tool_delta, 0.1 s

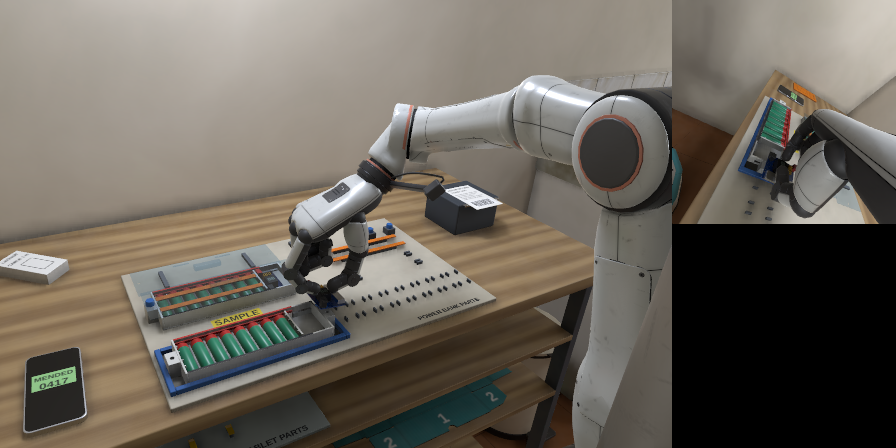R -1 484 718, -5 100 -8, -93 -8 -35, 2, tips 24 50 155, 25 83 157, 9 64 89, -14 61 79, -31 59 72. Base. Camera 1360, 2 45 89, 100 -4 0

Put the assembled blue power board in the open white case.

R519526501498502498498t501507496i501493496m500499501r500500500l501500501 B500500500
